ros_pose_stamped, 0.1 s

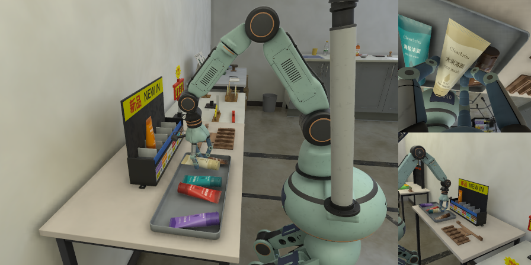R 372 37 63, -15 -13 -98, -3 -99 14, 32, tips 0 -58 148, 6 3 146, -7 3 146. Base. Camera 29 900 567, 35 -85 -39, -93 -38 -1
pose: {position: {x: 0.3722, y: 0.0366, z: 0.0632}, orientation: {x: 0.994, y: -0.022, z: -0.076, w: 0.069}}
gripper: {position: 0.0322}
thumb: {thumb_x: 0.0000, thumb_y: -0.0581, thumb_z: 0.1475}
index: {index_x: 0.0064, index_y: 0.0030, index_z: 0.1458}
middle: {middle_x: -0.0066, middle_y: 0.0029, middle_z: 0.1457}
base: {forward: 0.0000, left: 0.0000, turn_left: 0.000}

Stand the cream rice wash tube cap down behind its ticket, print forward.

pose: {position: {x: 0.3857, y: 0.0303, z: 0.1056}, orientation: {x: 0.998, y: -0.016, z: 0.024, w: 0.048}}
gripper: {position: 0.0173}
thumb: {thumb_x: 0.0000, thumb_y: -0.0515, thumb_z: 0.1478}
index: {index_x: 0.0010, index_y: -0.0026, index_z: 0.1421}
middle: {middle_x: -0.0016, middle_y: -0.0012, middle_z: 0.1427}
base: {forward: -0.0001, left: 0.0000, turn_left: 0.000}
